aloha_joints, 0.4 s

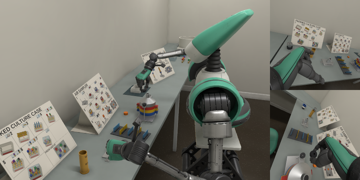R joints 32 103 -39 107 131 -55 -60, 389 -397 223, 1 0 -100, 57 82 1, 12, tips 15 27 124, 15 63 125, 6 45 63, -11 43 56, -22 42 51. L joints -6 27 36 122 86 -86 21, 377 284 242, 0 -82 -57, -100 1 -1, 68, tips 15 9 124, 15 -103 125, 6 -44 74, -10 -40 66, -21 -39 60. Torso joints 349. Base. Camera 154 1136 828, 17 -92 -36, -98 -18 -1
[-0.111, 0.463, 0.622, 2.128, 1.499, -1.501, 0.365, 0.71, 0.015, 0.009, 0.124, 0.015, -0.103, 0.125, 0.006, -0.044, 0.074, -0.010, -0.040, 0.066, -0.021, -0.039, 0.060, 0.562, 1.806, -0.685, 1.868, 2.283, -0.962, -1.045, 0.12, 0.015, 0.027, 0.124, 0.015, 0.063, 0.125, 0.006, 0.045, 0.063, -0.011, 0.043, 0.056, -0.022, 0.042, 0.051, 0.349, 0.000, 0.000, 0.000]

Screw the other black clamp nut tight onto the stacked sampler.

[-0.111, 0.463, 0.622, 2.128, 1.499, -1.502, 0.365, 0.70, 0.015, 0.010, 0.124, 0.015, -0.103, 0.125, 0.006, -0.044, 0.073, -0.010, -0.040, 0.066, -0.022, -0.039, 0.060, 0.590, 1.670, -0.626, 1.592, 2.288, -1.344, -1.399, 0.00, 0.016, 0.041, 0.121, 0.017, 0.049, 0.121, 0.006, 0.045, 0.063, -0.011, 0.044, 0.055, -0.021, 0.042, 0.052, 0.349, 0.000, 0.000, 0.000]
